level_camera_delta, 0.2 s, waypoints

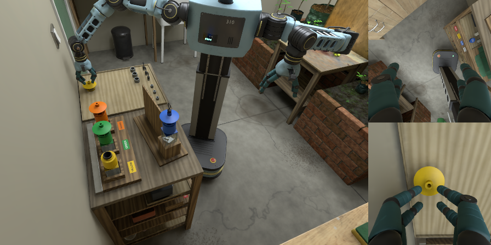R -514 802 1040, 0 100 0, 93 0 36, 28, tips 18 -22 131, 19 22 131, -19 22 131, -19 -22 131. L 419 555 715, 0 100 0, -98 0 19, 112, tips 19 66 131, 19 -66 131, -19 -66 131, -19 66 131. Base. Camera 1708, 4 74 68, 100 -5 0

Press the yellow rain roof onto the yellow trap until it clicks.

R499521499500501501494t500505500i500495500m500496500r500505500 L500500500 B499499500
